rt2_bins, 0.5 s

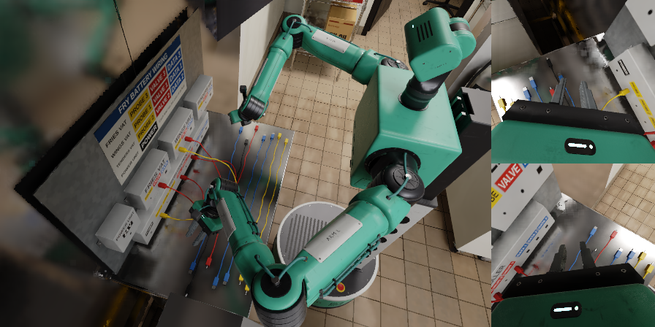R 602 -146 181, 42 -44 -79, -73 -68 0, 28. L 583 405 153, 35 50 -79, 82 -57 1, 28. Base. Camera 365 726 1043, 12 -60 -79, -96 -27 5

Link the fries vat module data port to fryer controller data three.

0 129 87 84 129 128 59 191 125 148 85 128 129 198 191 128 128 128
